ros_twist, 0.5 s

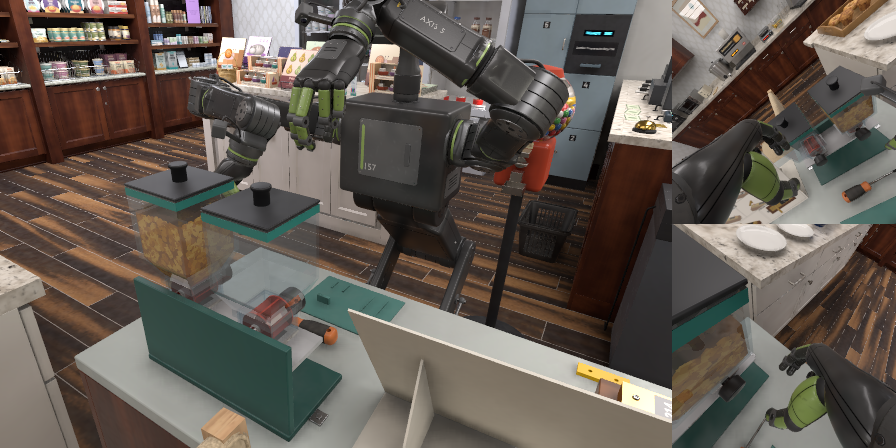R 519 -134 194, 21 34 -91, 26 -92 -29, 58, tips 15 10 125, 24 83 125, 6 83 125, -10 41 66, -22 39 60. L 511 75 403, 3 1 -100, -100 -1 -3, 43, tips 15 -18 124, 23 -76 125, 6 -76 125, -10 -40 66, -21 -39 60. Base. Camera 1039 441 563, -77 -48 -43, -54 84 2

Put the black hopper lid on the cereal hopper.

finished: true
